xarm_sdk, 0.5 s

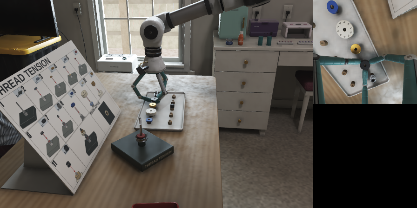R 635 -344 -8, 0 0 -100, 70 -71 0, 27, tips 0 -20 167, 17 10 168, -17 10 168. Base. Camera 300 582 494, 30 -84 -45, -95 -32 -3
arm.set_servo_cartesian([634.7, -344.1, -8.4, 179.9, -0.1, 44.7])
arm.set_gripper_position(129)
arm.move_thumb(0.0, -19.6, 167.4)
arm.move_index(17.0, 10.1, 168.0)
arm.move_middle(-16.9, 10.1, 167.7)
base.move(0.0, 0.0, 0.0)

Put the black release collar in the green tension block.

arm.set_servo_cartesian([634.6, -344.2, -8.4, 179.9, -0.1, 44.7])
arm.set_gripper_position(36)
arm.move_thumb(0.0, -11.3, 163.2)
arm.move_index(6.8, 4.4, 162.8)
arm.move_middle(-7.5, 4.8, 162.5)
base.move(0.1, 0.0, 0.0)
